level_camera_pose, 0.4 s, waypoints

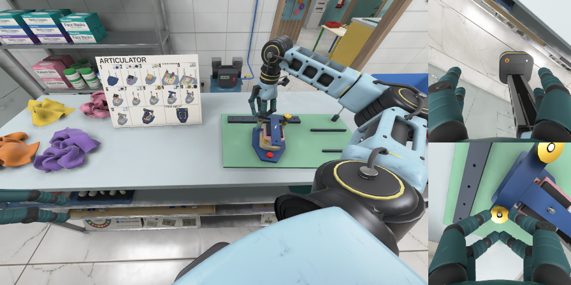R 179 381 476, 0 100 0, 41 0 -91, 21, tips 19 -18 130, 19 19 131, -19 5 127, -19 -7 127. L -344 299 52, 0 100 0, 84 0 55, 112, tips 19 66 131, 19 -66 131, -19 -66 131, -19 66 131. Base. Head -33 50. Camera 512, 0 76 65, 100 0 0
R545595369500600500541500409021t500500500i500500500m500500500r500500500 L414575263500600500584500555112t500500500i500500500m500500500r500500500 B500500500 E500500

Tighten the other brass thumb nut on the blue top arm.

R545595374500600500439500421006t500512495i500479492m500494497r500507497
